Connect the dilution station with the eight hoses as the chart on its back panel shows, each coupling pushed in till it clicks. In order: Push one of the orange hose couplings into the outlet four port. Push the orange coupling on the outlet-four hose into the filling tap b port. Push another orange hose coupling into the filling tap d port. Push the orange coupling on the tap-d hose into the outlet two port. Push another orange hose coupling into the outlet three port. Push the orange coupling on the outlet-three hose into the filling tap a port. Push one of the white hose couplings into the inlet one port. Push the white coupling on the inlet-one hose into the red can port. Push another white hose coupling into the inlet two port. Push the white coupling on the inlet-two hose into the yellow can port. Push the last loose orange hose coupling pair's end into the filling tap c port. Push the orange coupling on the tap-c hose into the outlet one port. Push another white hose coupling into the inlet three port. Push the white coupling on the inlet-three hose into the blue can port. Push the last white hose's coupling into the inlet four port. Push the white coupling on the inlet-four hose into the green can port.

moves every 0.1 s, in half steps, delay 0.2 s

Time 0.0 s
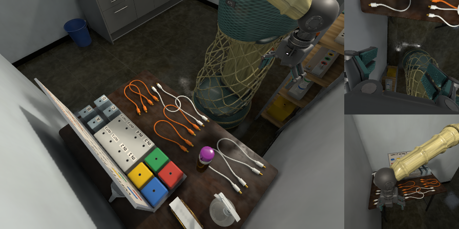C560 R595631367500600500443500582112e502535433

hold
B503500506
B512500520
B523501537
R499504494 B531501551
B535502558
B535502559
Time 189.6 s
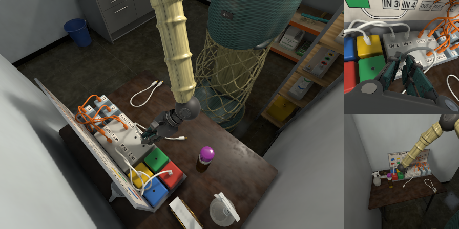C560 R470668318432571482474500597015e490531400

hold
hold
hold
hold
R503514500e480518499
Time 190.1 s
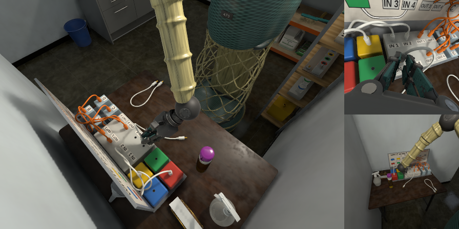C560 R470668318432571482474500597015e490531400

R506526499e463536498
R498528499e471532497
R494518498
R498506499
hold
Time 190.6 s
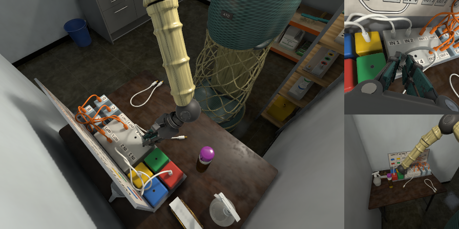C560 R469672318432571482474500597015e485537400

hold
hold
R496504499503500500500
R493506497
R491508495
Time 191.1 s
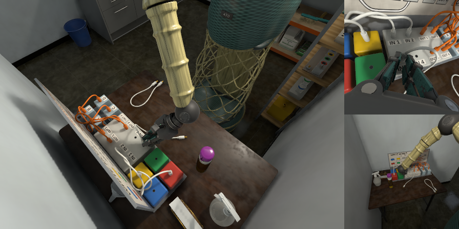C560 R469673318432571482474500597015e484538400

R493508497
R496508499
R500506500
hold
hold
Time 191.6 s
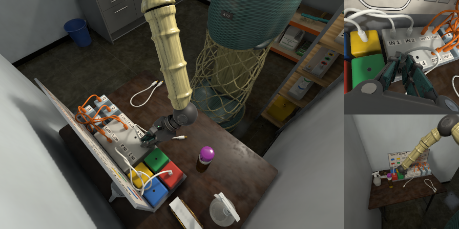C560 R468675317431571482474499597015e484540399

hold
R502502501504500485500
R502502501508500471500
R502502501510500462500
R503502502510500462500
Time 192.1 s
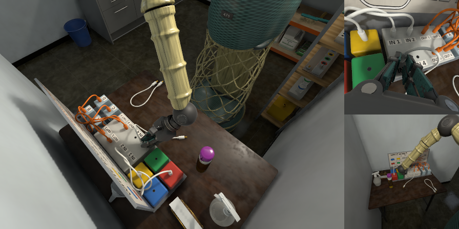C560 R468675317436575484474499597015e478540402

R504500501510500462500
R503498500510500462500
R502496501510500462500
R500496500510500462500
R500496500509500463500
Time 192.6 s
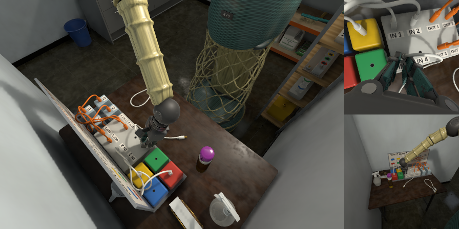C560 R468674317465593492474498597015e458545413

R500498500509500466500
R500506500504500483500
R502516501499500502500
R503524502498500509500
R503528502498500509500
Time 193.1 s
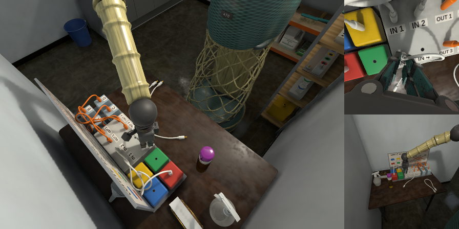C560 R467673317487599498474499597015e449553418

R500528503499500504500
R499526502500500503500
R500520503502500501500
hold
hold
